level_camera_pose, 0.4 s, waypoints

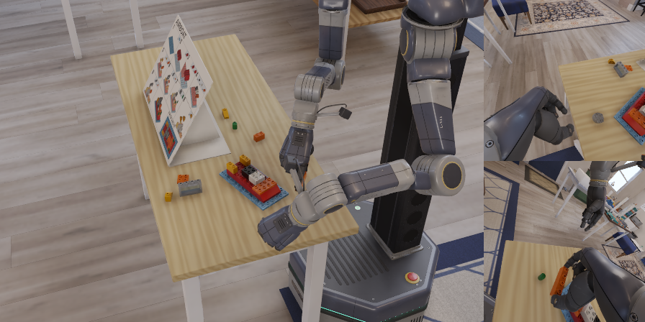R 134 1026 1108, 1 100 0, -31 0 -95, 39, tips 15 10 124, 15 83 125, 6 44 63, -10 41 56, -22 42 51. L 58 998 905, 7 82 56, 89 -31 34, 12, tips 15 -28 124, 15 -66 125, 6 -43 74, -10 -40 66, -21 -39 60. Base. Camera 1111, -1 66 75, 100 2 0
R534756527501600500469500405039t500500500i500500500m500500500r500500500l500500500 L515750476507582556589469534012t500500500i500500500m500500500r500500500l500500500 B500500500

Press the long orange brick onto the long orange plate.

R517756533500600500434500425023t501520498i502480498l501499500 Ll500500499
